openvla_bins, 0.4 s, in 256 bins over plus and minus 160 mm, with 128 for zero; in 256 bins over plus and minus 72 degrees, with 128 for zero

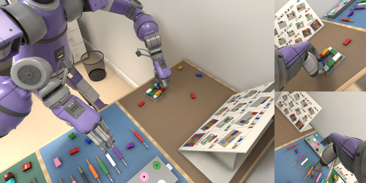R -124 116 479, 4 66 75, 85 37 -37, 96, tips 15 -12 123, 21 106 124, 4 106 125, -13 107 122. L 117 -34 854, 2 66 75, -51 -64 58, 4, tips 17 -33 106, 18 -60 108, 6 -43 74, -10 -40 66. Base. Camera 655, -4 -66 -75

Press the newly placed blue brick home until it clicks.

128 128 128 128 128 128 255 128 128 128 128 128 128 128 128 128 128 128 128 129 126 128 127 117 114 7 128 128 128 128 128 128 128 128 128 128 128 128 128 128 128
